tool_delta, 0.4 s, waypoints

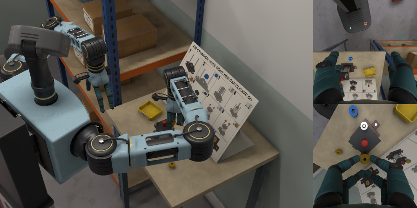R 87 1126 1073, 8 100 -3, 27 1 96, 19, tips 19 -17 130, 19 18 130, -19 5 127, -19 -6 127. L -202 1023 1102, 0 100 0, -48 0 88, 112, tips 19 66 131, 19 -66 131, -19 -66 131, -19 66 131. Base. Camera 1255, 0 69 72, 100 -1 0

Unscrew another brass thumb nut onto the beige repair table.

R509516499489499374485t500516493i500477490m500488494r500512494 L500500500 B500500500
